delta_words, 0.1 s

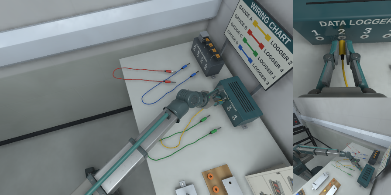R 326 751 368, 79 57 22, 27 0 -96, 13. Base. Camera 804, -3 89 46, 100 4 0

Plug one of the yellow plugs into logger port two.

R right 17 away 6 tipright 1 close 13 B500500500
